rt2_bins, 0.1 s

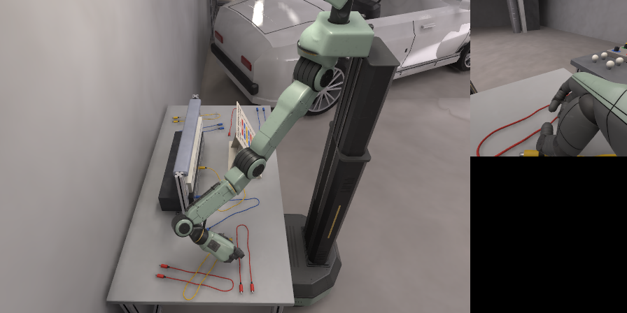R 361 374 861, -40 -41 -82, -71 70 0, 12, tips 22 34 129, 23 79 130, 8 52 89, -13 48 79. Base. Camera 327 1024 1977, 3 -73 -68, -100 -3 -1

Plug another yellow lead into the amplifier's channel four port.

0 128 128 128 128 128 128 228 128 128 128 128 128 128 128 128 128 128 128 128 135 128 125
